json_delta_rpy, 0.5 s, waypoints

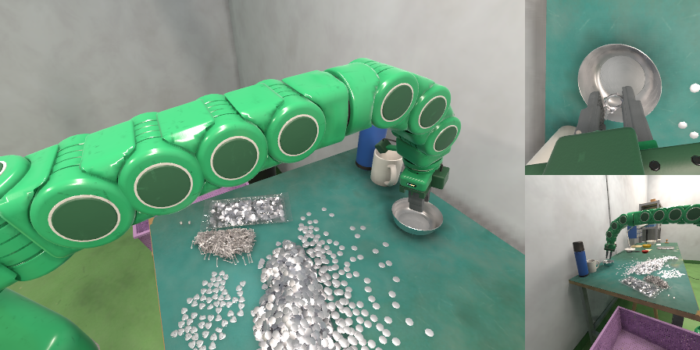R 683 675 82, 18 19 -96, -34 -91 -24, 23. Camera 565 121 549, -35 72 -60, 92 37 -10

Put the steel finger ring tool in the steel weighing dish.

{"arm": {"position": {"x": 3.1, "y": 4.9, "z": -37.0}, "rotation": {"roll": -0.1, "pitch": 0.1, "yaw": 0.0}, "grip": 0.00}}
